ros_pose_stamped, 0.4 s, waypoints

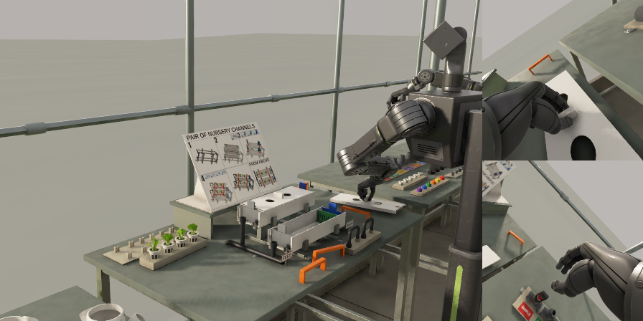R 523 -381 1222, 13 5 -99, 93 34 14, 20, tips 12 23 105, 20 56 105, 5 56 105, -8 34 55, -18 33 49. L 457 -139 860, 4 -20 -98, -97 -22 0, 7, tips 13 -29 104, 19 -49 105, 6 -49 105, -8 -34 48, -18 -34 44. Base. Camera -839 1624 1545, 75 -61 -24, -63 -78 2
right_pose: {position: {x: 0.5229, y: -0.3809, z: 1.2219}, orientation: {x: 0.572, y: 0.817, z: 0.059, w: 0.038}}
right_gripper: {position: 0.0197}
right_thumb: {thumb_x: 0.0123, thumb_y: 0.0234, thumb_z: 0.1046}
right_index: {index_x: 0.0200, index_y: 0.0557, index_z: 0.1052}
right_middle: {middle_x: 0.0055, middle_y: 0.0557, middle_z: 0.1050}
right_ring: {ring_x: -0.0085, ring_y: 0.0338, ring_z: 0.0554}
right_little: {little_x: -0.0182, little_y: 0.0331, little_z: 0.0495}
left_pose: {position: {x: 0.4574, y: -0.1393, z: 0.8602}, orientation: {x: 0.778, y: -0.620, z: 0.081, w: 0.066}}
left_gripper: {position: 0.0075}
left_thumb: {thumb_x: 0.0126, thumb_y: -0.0287, thumb_z: 0.1042}
left_index: {index_x: 0.0193, index_y: -0.0487, index_z: 0.1053}
left_middle: {middle_x: 0.0056, middle_y: -0.0488, middle_z: 0.1050}
left_ring: {ring_x: -0.0083, ring_y: -0.0344, ring_z: 0.0482}
left_little: {little_x: -0.0178, little_y: -0.0340, little_z: 0.0436}
base: {forward: 0.0000, left: 0.0000, turn_left: 0.000}

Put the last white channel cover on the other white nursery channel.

right_pose: {position: {x: 0.5227, y: -0.3807, z: 1.2220}, orientation: {x: 0.572, y: 0.817, z: 0.058, w: 0.038}}
right_gripper: {position: 0.0194}
right_thumb: {thumb_x: 0.0124, thumb_y: 0.0235, thumb_z: 0.1046}
right_middle: {middle_x: 0.0055, middle_y: 0.0557, middle_z: 0.1049}
right_ring: {ring_x: -0.0085, ring_y: 0.0339, ring_z: 0.0547}
right_little: {little_x: -0.0180, little_y: 0.0331, little_z: 0.0495}
left_pose: {position: {x: 0.4401, y: -0.0739, z: 0.9428}, orientation: {x: 0.709, y: -0.698, z: 0.072, w: 0.068}}
left_gripper: {position: 0.0000}
left_thumb: {thumb_x: 0.0137, thumb_y: -0.0424, thumb_z: 0.0991}
left_index: {index_x: 0.0181, index_y: -0.0416, index_z: 0.1021}
left_middle: {middle_x: 0.0052, middle_y: -0.0426, middle_z: 0.1027}
left_ring: {ring_x: -0.0088, ring_y: -0.0348, ring_z: 0.0474}
left_little: {little_x: -0.0174, little_y: -0.0336, little_z: 0.0439}
base: {forward: 0.0001, left: 0.0002, turn_left: 0.000}
